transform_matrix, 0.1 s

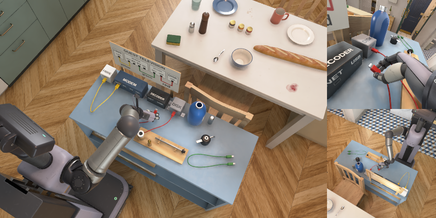R 549 -212 52, 55 -1 -84, 0 -100 1, 11, tips 12 28 104, 19 52 105, 5 52 104, -8 36 47. Base. Camera 56 -512 1352, 38 19 -91, 47 -88 1
matrix: 0.838 -0.002 0.546 0.549 0.006 -1.000 -0.012 -0.212 0.546 0.013 -0.838 0.052; gripper: 0.011; thumb: 0.012 0.028 0.104; index: 0.019 0.052 0.105; middle: 0.005 0.052 0.104; ring: -0.008 0.036 0.047
base: 0.000 0.000 0.000

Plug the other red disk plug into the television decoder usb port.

matrix: 0.924 -0.001 0.382 0.558 0.014 -0.999 -0.036 -0.211 0.382 0.038 -0.923 0.046; gripper: 0.000; thumb: 0.013 0.045 0.098; index: 0.019 0.043 0.102; middle: 0.004 0.044 0.101
